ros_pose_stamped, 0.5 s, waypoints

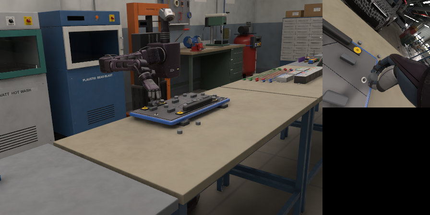R 373 -483 104, 0 0 -100, 98 -18 0, 18, tips 13 21 104, 21 51 106, 6 52 105, -8 34 52, -18 33 47. Base. Camera 1351 -1556 468, -64 73 -26, 76 65 -3
pose: {position: {x: 0.3730, y: -0.4830, z: 0.1037}, orientation: {x: -0.767, y: -0.642, z: 0.000, w: 0.000}}
gripper: {position: 0.0178}
thumb: {thumb_x: 0.0127, thumb_y: 0.0209, thumb_z: 0.1043}
index: {index_x: 0.0206, index_y: 0.0508, index_z: 0.1057}
middle: {middle_x: 0.0056, middle_y: 0.0519, middle_z: 0.1051}
ring: {ring_x: -0.0081, ring_y: 0.0338, ring_z: 0.0525}
little: {little_x: -0.0182, little_y: 0.0328, little_z: 0.0472}
base: {forward: 0.0000, left: 0.0000, turn_left: 0.000}

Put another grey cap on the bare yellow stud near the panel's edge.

pose: {position: {x: 0.3746, y: -0.4830, z: 0.1030}, orientation: {x: -0.767, y: -0.642, z: 0.002, w: 0.001}}
gripper: {position: 0.0029}
thumb: {thumb_x: 0.0130, thumb_y: 0.0259, thumb_z: 0.1036}
index: {index_x: 0.0199, index_y: 0.0475, index_z: 0.1048}
middle: {middle_x: 0.0054, middle_y: 0.0502, middle_z: 0.1048}
ring: {ring_x: -0.0081, ring_y: 0.0339, ring_z: 0.0524}
little: {little_x: -0.0179, little_y: 0.0328, little_z: 0.0475}
base: {forward: 0.0005, left: 0.0002, turn_left: 0.001}
